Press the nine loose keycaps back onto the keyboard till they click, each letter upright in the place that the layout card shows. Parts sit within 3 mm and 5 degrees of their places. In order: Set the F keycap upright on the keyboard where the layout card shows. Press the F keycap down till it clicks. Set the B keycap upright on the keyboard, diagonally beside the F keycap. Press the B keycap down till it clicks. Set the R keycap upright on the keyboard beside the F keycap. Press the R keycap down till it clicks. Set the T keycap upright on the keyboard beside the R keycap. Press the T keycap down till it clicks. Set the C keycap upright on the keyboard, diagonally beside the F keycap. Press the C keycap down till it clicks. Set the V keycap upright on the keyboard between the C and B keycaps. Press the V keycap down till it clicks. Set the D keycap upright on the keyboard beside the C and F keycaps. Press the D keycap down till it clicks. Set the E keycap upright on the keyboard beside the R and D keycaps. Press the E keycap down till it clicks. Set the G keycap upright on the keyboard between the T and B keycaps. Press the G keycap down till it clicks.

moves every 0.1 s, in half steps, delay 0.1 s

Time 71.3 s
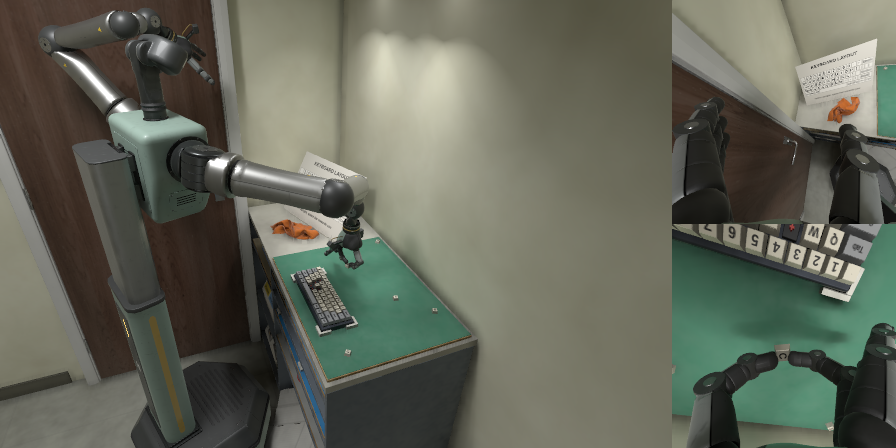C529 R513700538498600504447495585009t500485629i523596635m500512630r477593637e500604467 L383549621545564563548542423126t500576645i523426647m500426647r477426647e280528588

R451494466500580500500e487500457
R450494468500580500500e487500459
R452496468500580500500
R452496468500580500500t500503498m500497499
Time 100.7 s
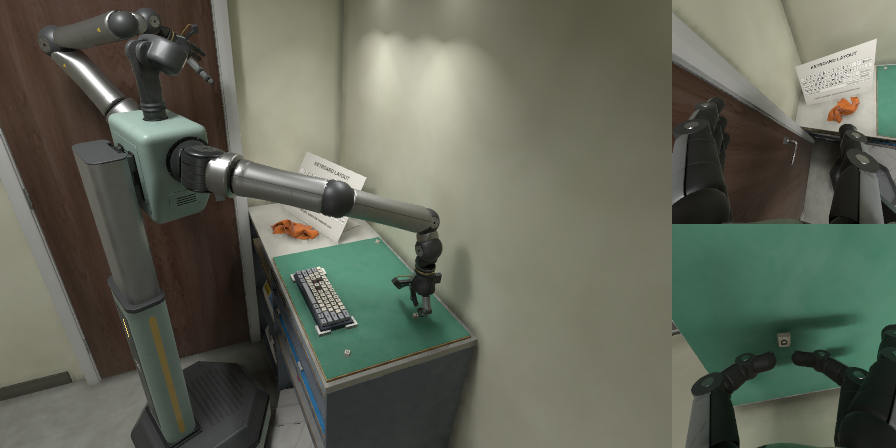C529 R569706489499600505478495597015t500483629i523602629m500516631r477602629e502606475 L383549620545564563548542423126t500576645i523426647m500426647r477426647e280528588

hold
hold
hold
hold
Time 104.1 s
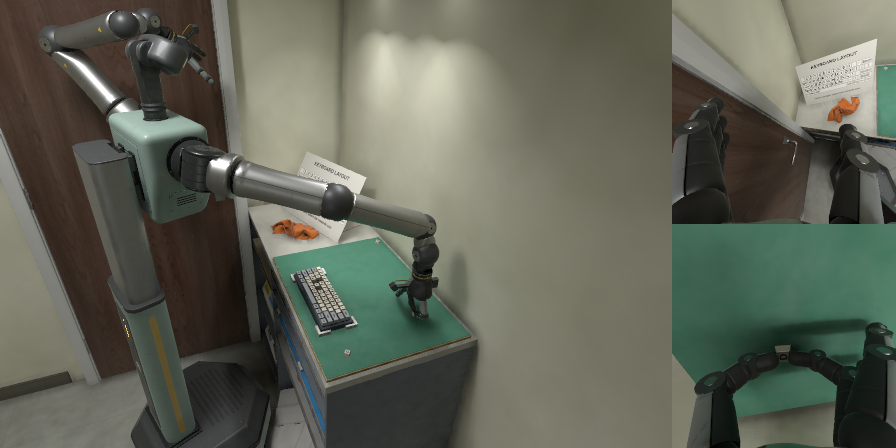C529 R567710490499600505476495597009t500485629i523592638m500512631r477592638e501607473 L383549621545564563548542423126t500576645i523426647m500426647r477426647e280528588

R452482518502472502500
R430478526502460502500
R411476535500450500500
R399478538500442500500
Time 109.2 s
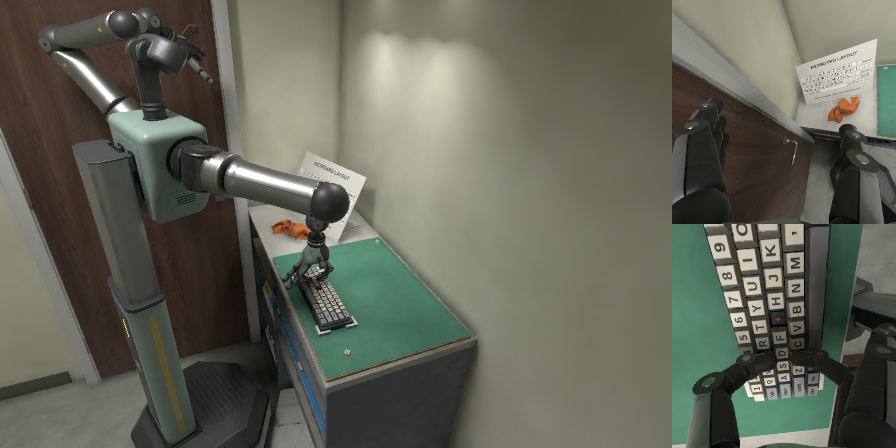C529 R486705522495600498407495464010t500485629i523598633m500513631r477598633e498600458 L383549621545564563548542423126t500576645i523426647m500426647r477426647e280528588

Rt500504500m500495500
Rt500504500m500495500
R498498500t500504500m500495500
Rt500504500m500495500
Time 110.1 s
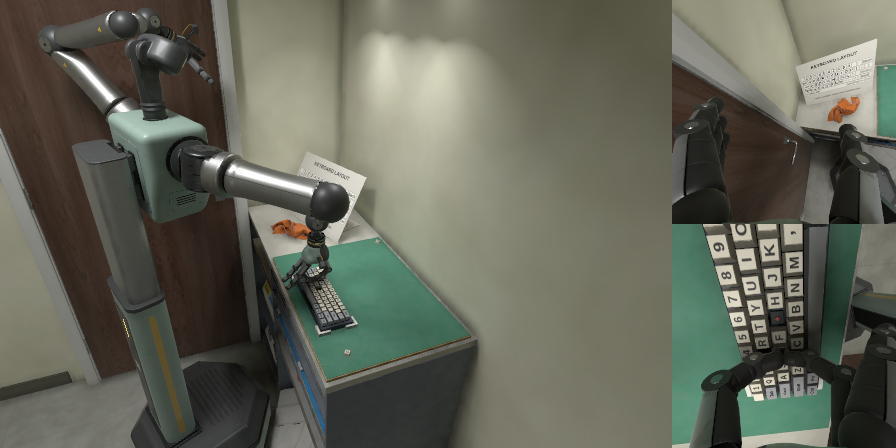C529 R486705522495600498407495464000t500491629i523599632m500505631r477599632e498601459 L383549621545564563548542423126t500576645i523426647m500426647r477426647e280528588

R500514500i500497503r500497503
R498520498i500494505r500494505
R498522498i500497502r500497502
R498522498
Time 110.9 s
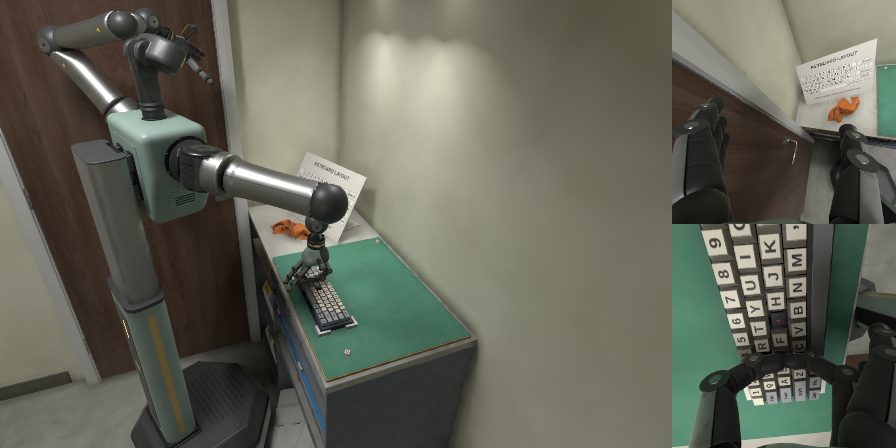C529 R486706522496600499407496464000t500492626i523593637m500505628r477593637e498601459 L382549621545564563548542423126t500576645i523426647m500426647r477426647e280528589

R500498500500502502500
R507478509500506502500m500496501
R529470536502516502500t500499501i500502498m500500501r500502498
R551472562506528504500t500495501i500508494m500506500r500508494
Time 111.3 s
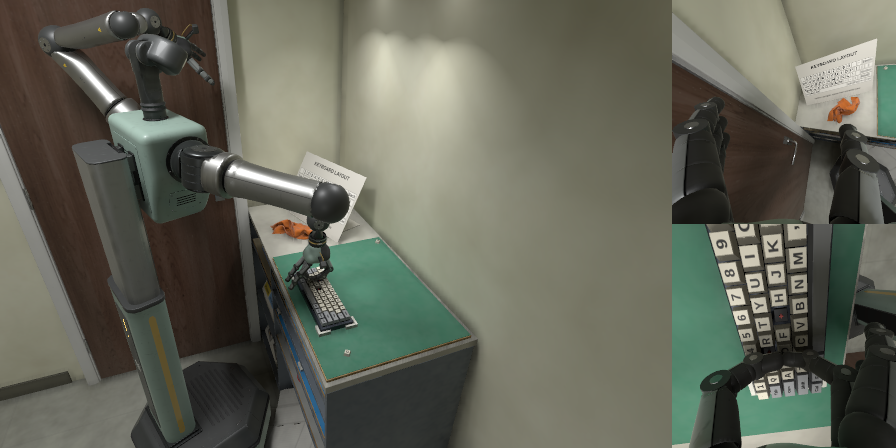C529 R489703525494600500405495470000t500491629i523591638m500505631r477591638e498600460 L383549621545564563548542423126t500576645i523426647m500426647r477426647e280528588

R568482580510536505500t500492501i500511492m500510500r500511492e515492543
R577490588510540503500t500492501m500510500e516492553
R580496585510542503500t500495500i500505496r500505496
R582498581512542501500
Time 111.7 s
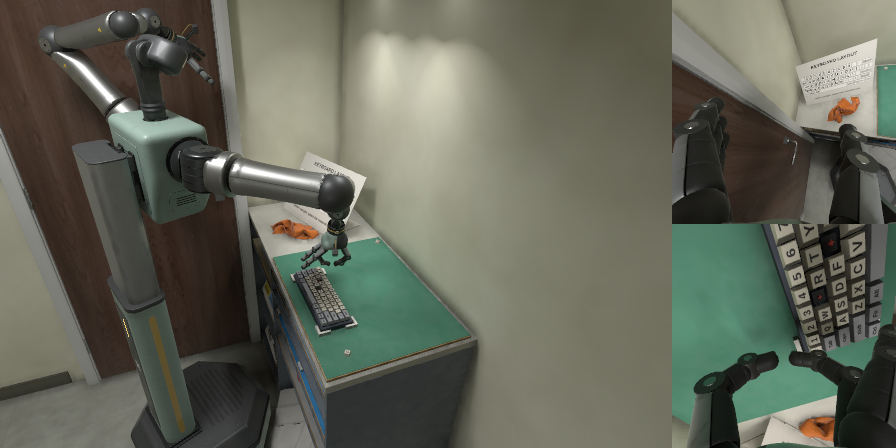C529 R505700544492599509400492499014t500483629i523602630m500515631r477602630e502600471 L383549621545564563548542423126t500576645i523426647m500426647r477426647e280528588

R580500577512540501500
R580500575512540499500
R580502577512540497500
R580504579512542497500
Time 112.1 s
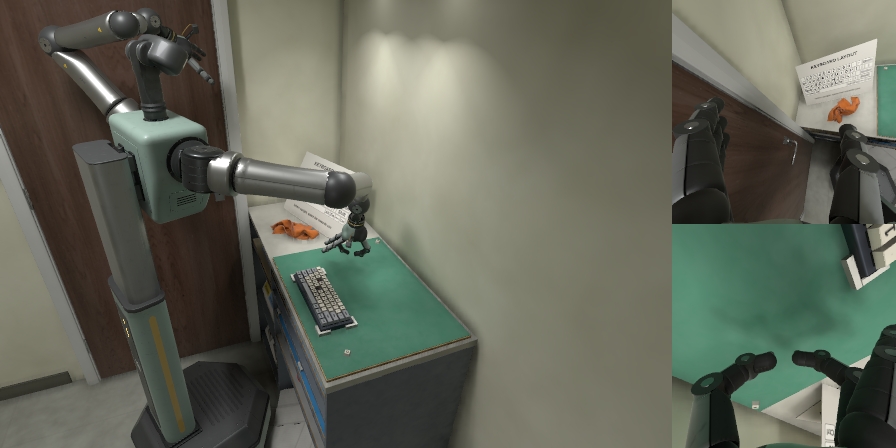C529 R523701561495598519405490528015t500483629i523603629m500516631r477603629e503603483 L383549621545564563548542423126t500576645i523426647m500426647r477426647e280528588

R577506586512542497500e498514574
R573508592512540495500
R566508602511538493500
R560512607509536493500
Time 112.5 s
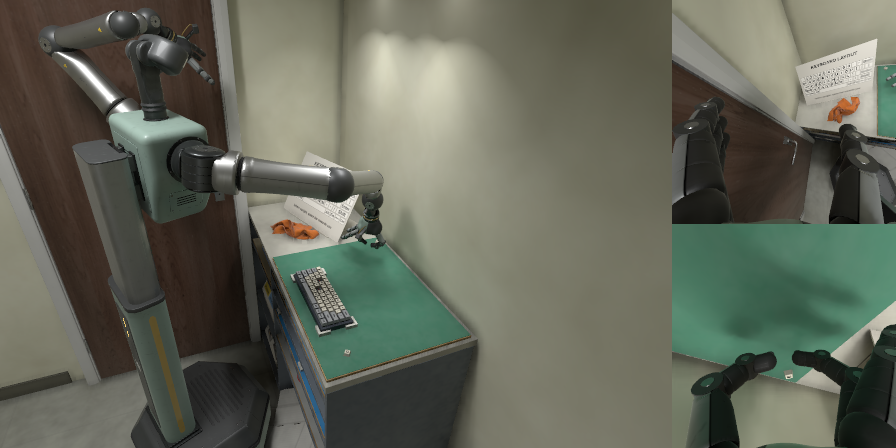C529 R540703582504596528418487556015t500483629i523603629m500516631r477603629e501607503 L383549621545564563548542423126t500576645i523426647m500426647r477426647e280528588

R544510600509530493500
R532512583507524493500
R520508554504516494500
R508506527
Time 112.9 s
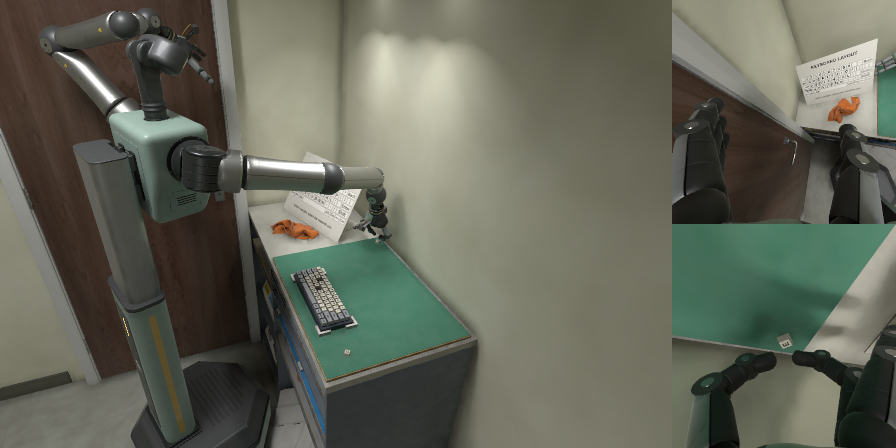C529 R548706601512594530429487569015t500483629i523603629m500516631r477603629e494612524 L383549621545564563548542423126t500576645i523426647m500426647r477426647e280528588

R504504506502502498500
hold
hold
hold
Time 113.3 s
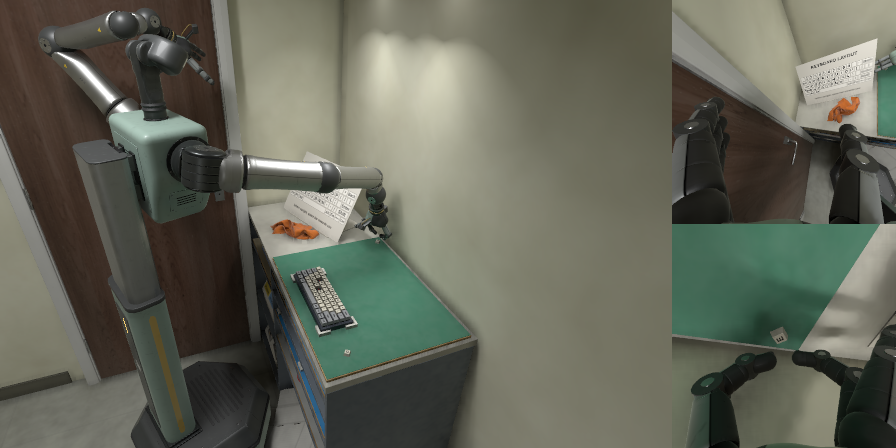C529 R548706602513594531430487570015t500483629i523603629m500516631r477603629e493613526 L383549621545564563548542423126t500576645i523426647m500426647r477426647e280528588

R498498498
hold
hold
hold
hold
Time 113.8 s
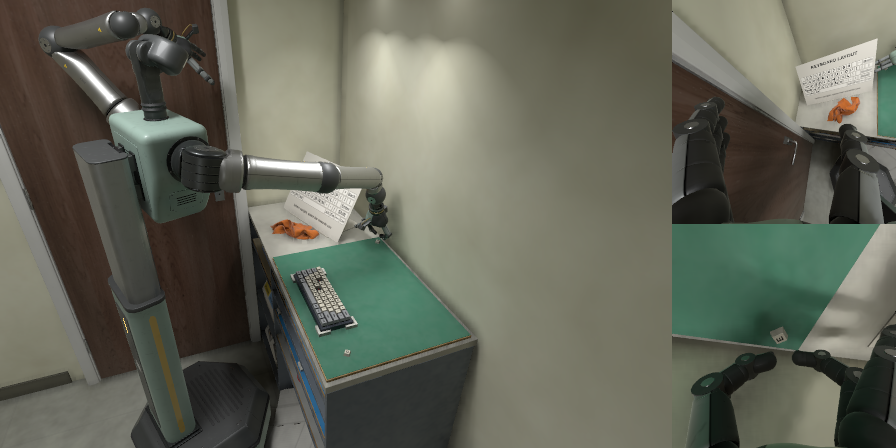C529 R548706602513594531430487570015t500483629i523603629m500516631r477603629e493613526 L383549621545564563548542423126t500576645i523426647m500426647r477426647e280528588

hold
R498500496
hold
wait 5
R496508496500498500500t500497500m500502500
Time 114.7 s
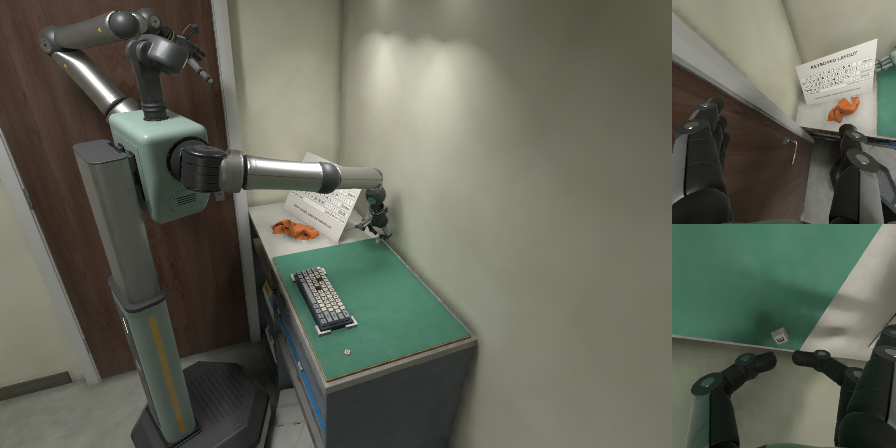C529 R548706602513594531430487570015t500483629i523603629m500516631r477603629e493613526 L383549621545564563548542423126t500576645i523426647m500426647r477426647e280528588

R494518496500494500500t500495500m500504500
R494522496
R498520496500498498500
R498516498500498500500
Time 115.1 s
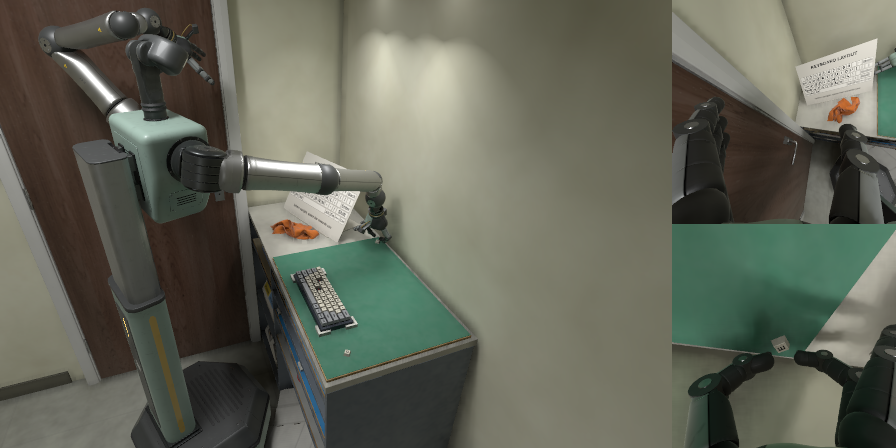C529 R548710601512594531428487568022t500479629i523603629m500519631r477603629e492615527 L383549621545564563548542423126t500576645i523426647m500426647r477426647e280528588

R498510498
R498504498
Rt500503500m500498499
R498498498t500506500m500494499
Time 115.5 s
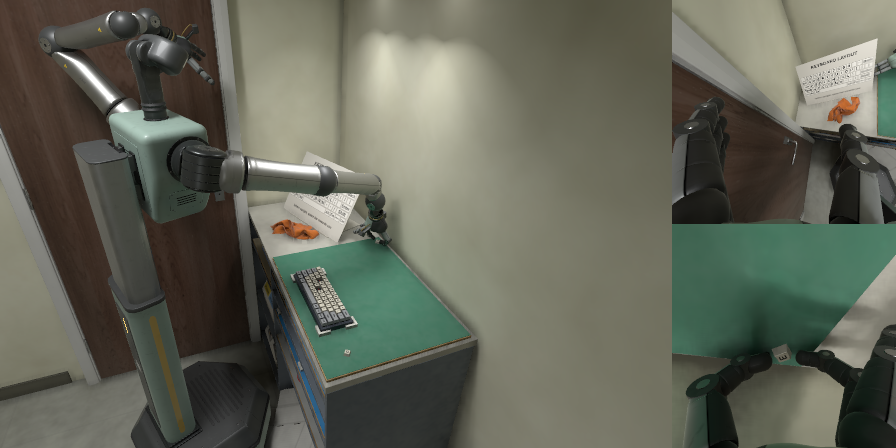C529 R547713601512594531427487567024t500478629i523603629m500520631r477603629e490616529 L383549621545564563548542423126t500576645i523426647m500426647r477426647e280528588

R500498500m500495500
Rm500495500
Rt500503500m500495500
Rt500503500m500495500
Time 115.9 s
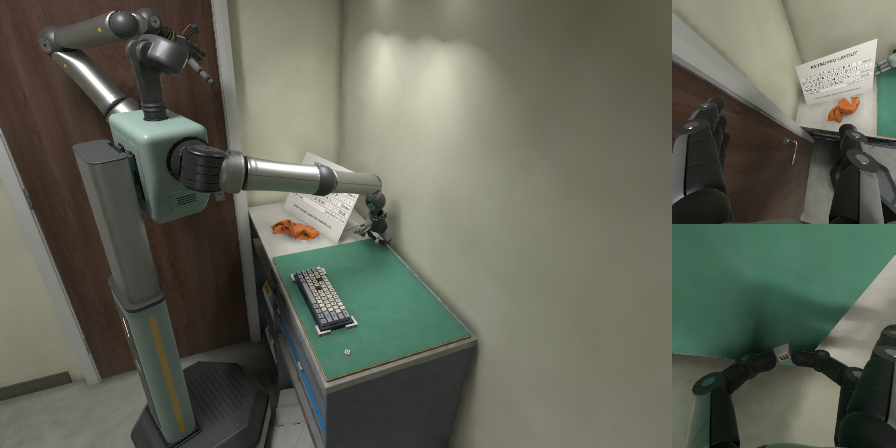C529 R548713601512594531427487567013t500484629i523603629m500515631r477603629e490616530 L383549621545564563548542423126t500576645i523426647m500426647r477426647e280528588

Rt500503500m500495500
Rt500500499m500498499
R498498496i500497503m500497497r500497503
Rt500502498i500495504m500495497r500495504
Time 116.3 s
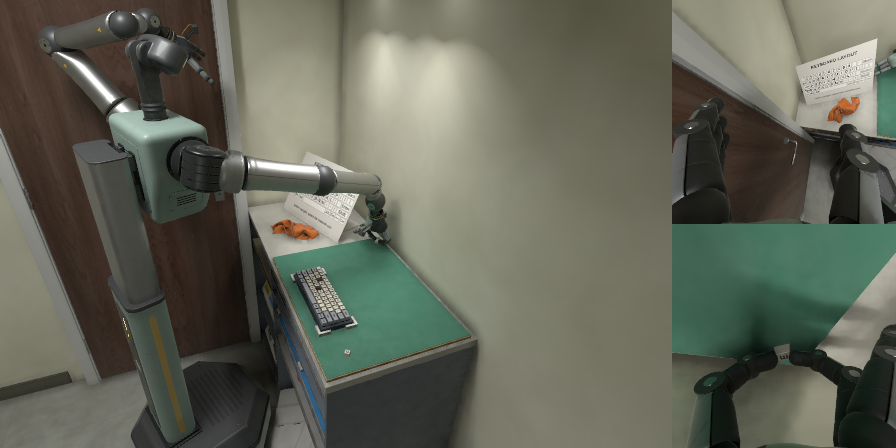C529 R548713601512594531427487567010t500484629i523603629m500512631r477603629e490616529 L383549621545564563548542423126t500576645i523426647m500426647r477426647e280528588

Ri500495504m500496499r500495504
Rt500503499i500496503r500496503
R497496492i500495504m500497499r500495504
R493494483i500495504r500495504
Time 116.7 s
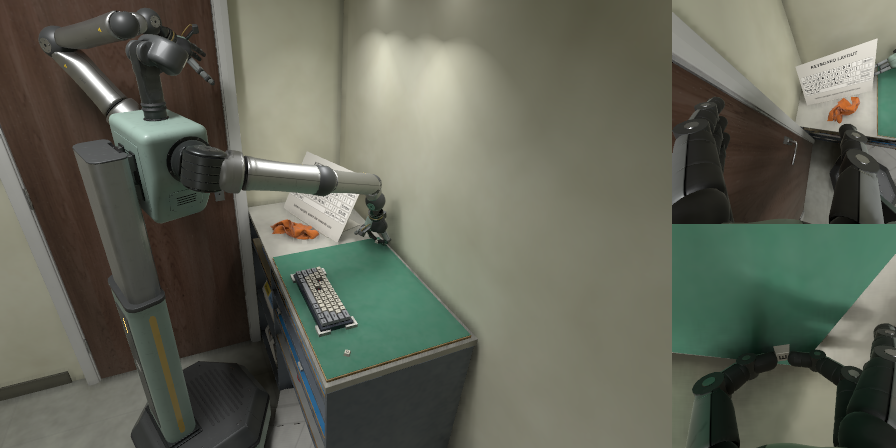C529 R547713601512594531427487567010t500484629i523597634m500511631r477597634e491616528 L383549621545564563548542423126t500576645i523426647m500426647r477426647e280528588

R490496473i500495503r500495503
R487498467
R485500459
R484498455
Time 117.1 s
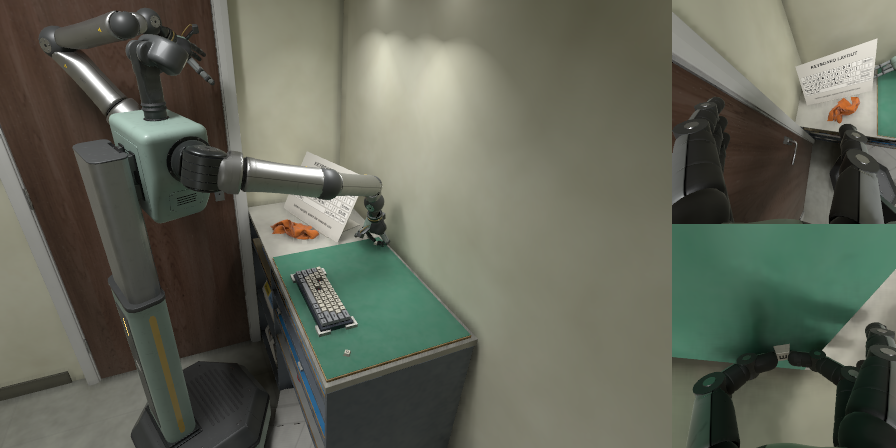C529 R546712596512594531427487567010t500484629i523591638m500512631r477591638e496615516 L383549621545564563548542423126t500576645i523426647m500426647r477426647e280528588

R482498454
R482500454e516490447
R483500459e512492455
R487500465
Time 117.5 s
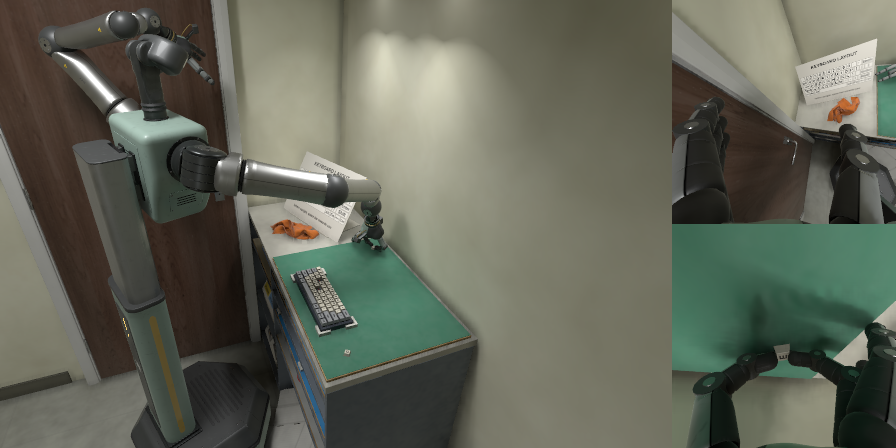C529 R542712586512594531427487567010t500484629i523591637m500512631r477591637e500614503 L383549621545564563548542423126t500576645i523426647m500426647r477426647e280528588

R490502473500500502500
R493504483
R495504492
Rt500502499i500500501r500500501
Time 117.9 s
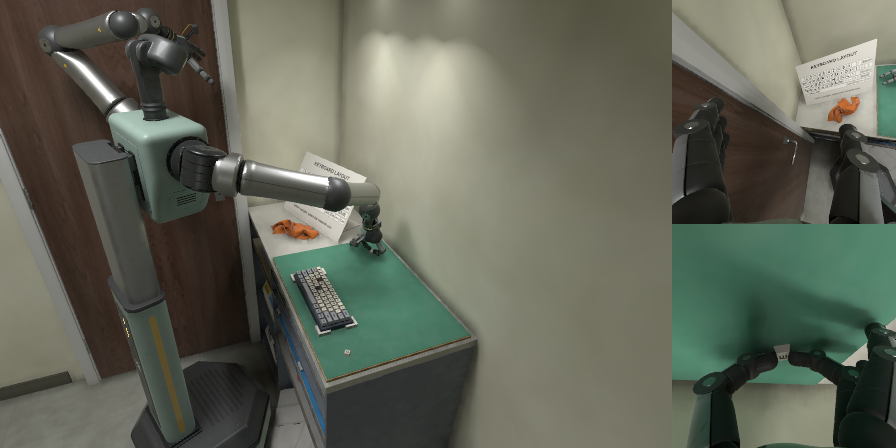C529 R541712582512594531427487567010t500484629i523591637m500512631r477591637e501614499 L383549621545564563548542423126t500576645i523426647m500426647r477426647e280528588

R498502496t500501500i500500501m500499500r500500501
R498500496t500499500i500499500m500500501r500499500
R498498496i500500499m500501500r500500499
R498494498t500498500i500501499m500501500r500501499
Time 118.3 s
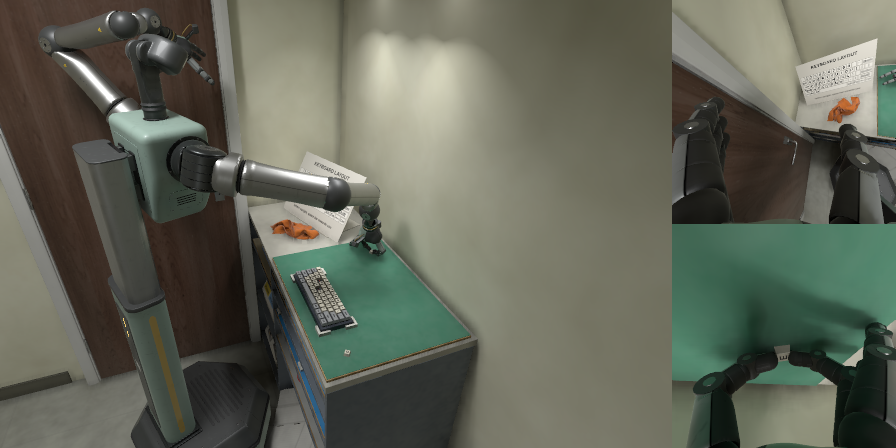C529 R541712581512594531427487567010t500484629i523591638m500512631r477591638e501614498 L383549621545564563548542423126t500576645i523426647m500426647r477426647e280528588

R500490500t500498500i500501499m500502500r500501499
R500484500i500504497m500502500r500504497
R500482500494500504500i500507495m500503500r500507495
R500482500485502507500
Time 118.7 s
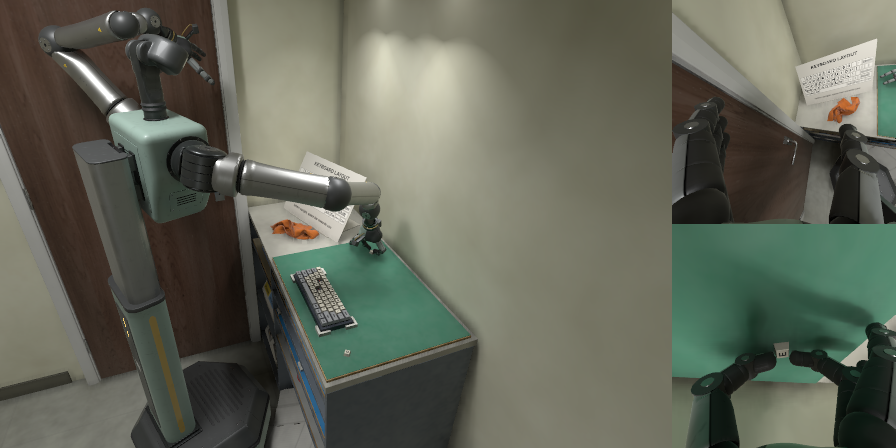C529 R541710581511595530427487567014t500482629i523593636m500514631r477593636e501612499 L383549621545564563548542423126t500576645i523426647m500426647r477426647e280528588

R500482502479502510500i500506495r500506495e492478574
R500484500475500514500i500504496r500504496e482472595
R502482500475500514500i500504497r500504497e473476610
R502484498473502514500e452490629
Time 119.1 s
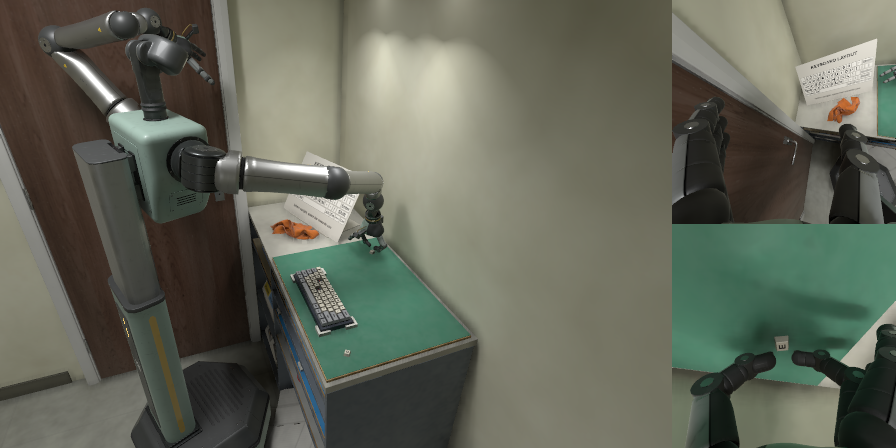C529 R540707581502599515428491569016t500482629i523600631m500516631r477600631e497607518 L383549621545564563548542423126t500576645i523426647m500426647r477426647e280528588

R502486500481502509500e451506610
R502492504492502503500e465510563
R498502498e482508529
Re493506511
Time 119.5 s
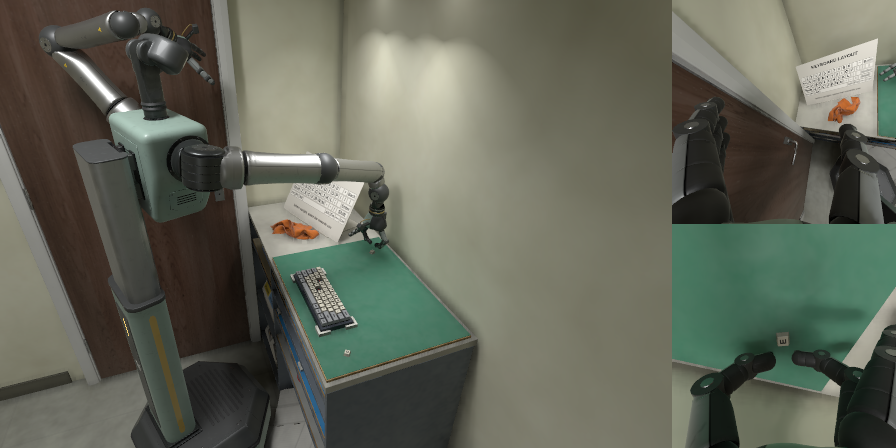C529 R540706582496600504430495571016t500482629i523603629m500516631r477603629e490608533 L383549621545564562548542423126t500576645i523426647m500426647r477426647e280528588

hold
hold
hold
hold
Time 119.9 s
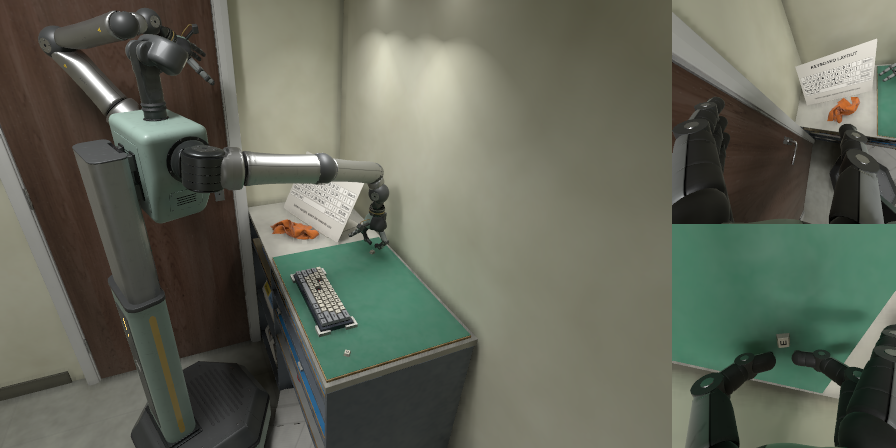C529 R541706581496600504430495571016t500482629i523603629m500516631r477603629e490608533 L383549621545564563548542423126t500576645i523426647m500426647r477426647e280528588

R498500496
hold
R498498496
hold
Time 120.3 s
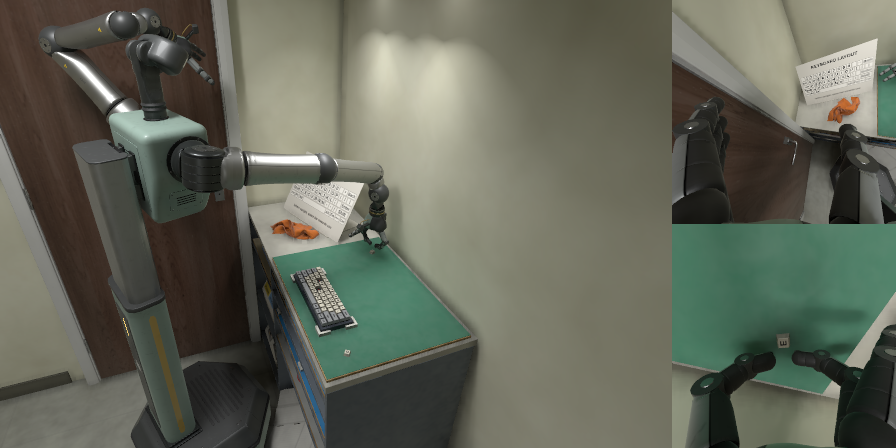C529 R541707581496600504430495571016t500482629i523603629m500516631r477603629e490608533 L383549621545564563548542423126t500576645i523426647m500426647r477426647e280528588

hold
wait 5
R494506496
R490516495500502500500
R490522495
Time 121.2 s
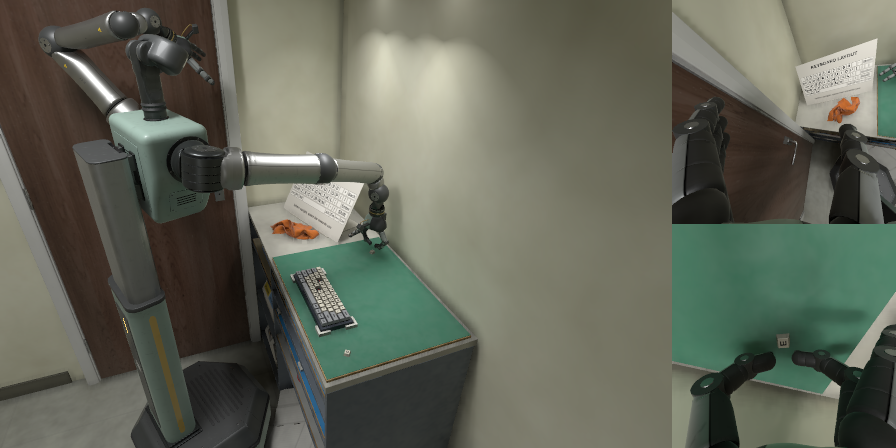C529 R540708581497600504430495571016t500482629i523603629m500516631r477603629e490609532 L383549621545564563548542423126t500576645i523426647m500426647r477426647e280528588

R494522498
R496516498
R498508498
R500504496
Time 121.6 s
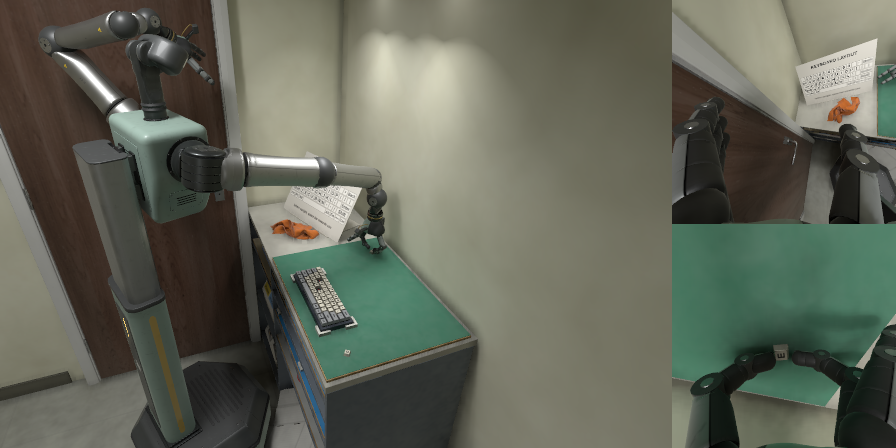C529 R539712581496600504431495572016t500482629i523603629m500516631r477603629e489612533 L383549621545564563548542423126t500576645i523426647m500426647r477426647e280528588

Rt500502500m500498499
R498500498t500505500m500494499
hold
R498498498t500504500m500495500
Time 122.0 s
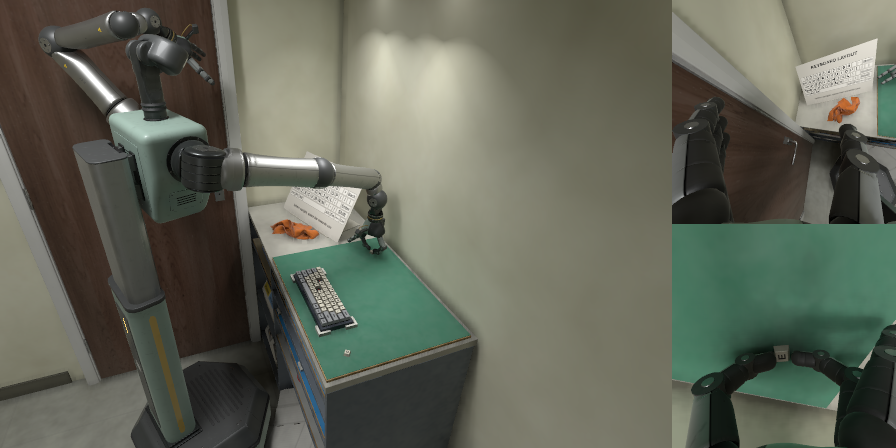C529 R539713581496600504431495572011t500484629i523603629m500513630r477603629e488613534 L383549621545564563548542423126t500576645i523426647m500426647r477426647e280528588

Rt500504500m500495500
R498498498t500500499i500499501m500497499r500499501
Ri500497503m500497497r500497503
Rt500501498i500495504m500497497r500495504
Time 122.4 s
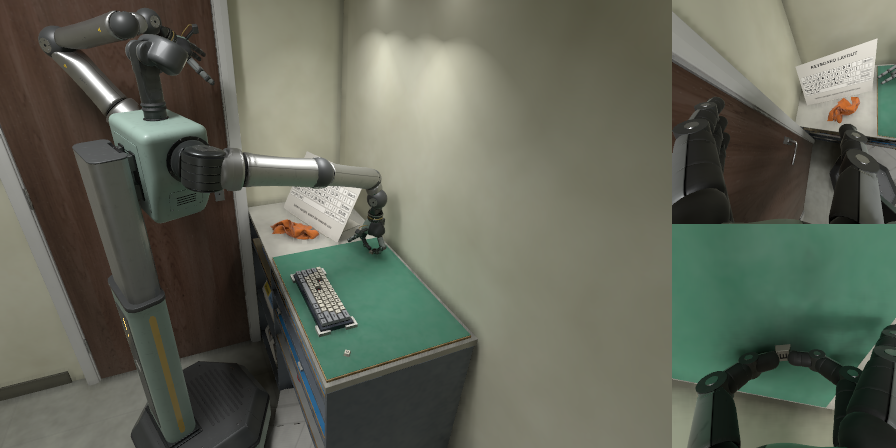C529 R539712581496600504431495572008t500485630i523602629m500511631r477602629e488613535 L383549621545564563548542423126t500576645i523426647m500426647r477426647e280528588

Rt500503498i500495504m500496498r500495504
R498496496
Ri500495504r500495504
R498494498
